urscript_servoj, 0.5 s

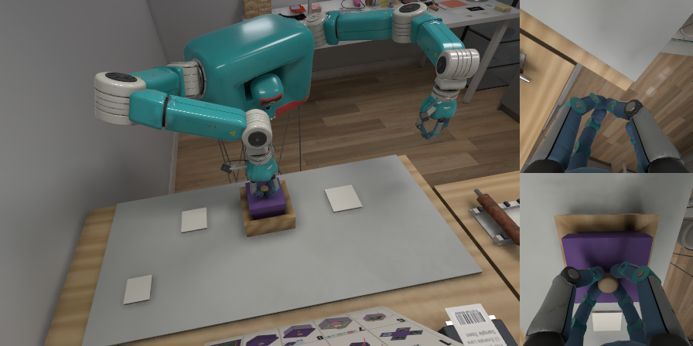R joints 108 68 -105 115 108 -68 -49, 419 -250 126, -1 1 -100, -32 95 1, 18, tips 0 -13 123, 16 0 123, 0 18 123, -16 0 123. L joints 95 48 -82 67 -78 89 -90, 577 238 161, 0 0 -100, -62 -79 0, 0, tips 0 5 123, 9 0 123, 0 -9 123, -46 0 123. Torso joints 400. Base. Camera 869 -512 729, -61 35 -72, 57 82 -9
servoj([1.8919, 1.1942, -1.8413, 1.9996, 1.8773, -1.1902, -0.8532]) # right
rq_move(218) # right
set_thumb([0.000, -0.013, 0.123]) # right
set_index([0.016, 0.000, 0.123]) # right
set_middle([0.000, 0.018, 0.123]) # right
set_ring([-0.016, 0.000, 0.123]) # right
servoj([1.6603, 0.8354, -1.4325, 1.1770, -1.3556, 1.5538, -1.5653]) # left
rq_move(255) # left
set_thumb([0.000, 0.005, 0.123]) # left
set_index([0.009, 0.000, 0.123]) # left
set_middle([0.000, -0.009, 0.123]) # left
set_ring([-0.046, 0.000, 0.123]) # left
set_torso([0.400])
set_base([0.000, 0.000, 0.0000])

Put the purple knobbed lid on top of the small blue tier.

servoj([1.8683, 1.1831, -1.8467, 1.9984, 1.8540, -1.1698, -0.8450]) # right
rq_move(248) # right
set_thumb([0.000, -0.003, 0.118]) # right
set_index([0.002, 0.002, 0.116]) # right
set_middle([-0.002, 0.003, 0.116]) # right
set_ring([-0.006, 0.002, 0.118]) # right
servoj([1.6601, 0.8348, -1.4326, 1.1759, -1.3556, 1.5539, -1.5659]) # left
set_thumb([0.000, 0.002, 0.122]) # left
set_index([0.005, 0.000, 0.121]) # left
set_middle([0.000, -0.008, 0.123]) # left
set_ring([-0.047, 0.000, 0.123]) # left
set_base([0.000, 0.000, -0.0002])
